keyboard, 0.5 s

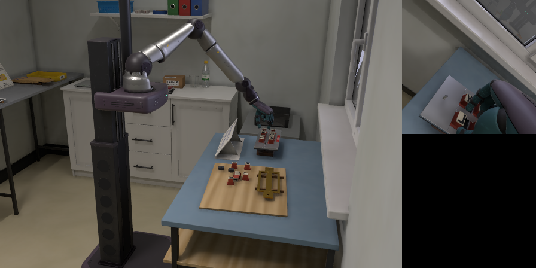R 322 657 1949, 0 100 0, 97 0 -23, 18, tips 15 24 125, 15 70 125, 7 44 69, -10 41 61, -22 39 56. Base. Camera 750, 0 34 94, 100 -1 0

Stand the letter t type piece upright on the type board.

> a46 r13 s117 k1 q1 x1 middle 0 0 1 ring 0 0 2 little 1 -1 3
